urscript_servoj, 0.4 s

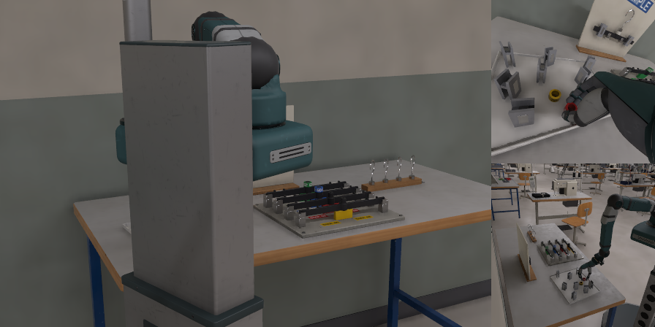R joints -59 74 109 -44 31, 289 439 24, -19 28 -94, 82 57 0, 19, tips 15 31 124, 22 62 125, 5 66 125. Torso joints 817. Base. Camera -739 -792 593, 69 69 -23, 71 -71 -1
servoj([-1.0296, 1.2842, 1.9087, -0.7746, 0.5455])
rq_move(206)
set_thumb([0.015, 0.031, 0.124])
set_index([0.022, 0.062, 0.125])
set_middle([0.005, 0.066, 0.125])
set_torso([0.817])
set_base([0.000, 0.000, 0.0000])

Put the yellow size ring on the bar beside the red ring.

servoj([-0.9915, 1.0908, 2.0419, -0.7154, 0.5481])
rq_move(246)
set_thumb([0.016, 0.043, 0.120])
set_index([0.021, 0.053, 0.122])
set_middle([0.004, 0.062, 0.124])
set_base([0.000, 0.000, 0.0003])
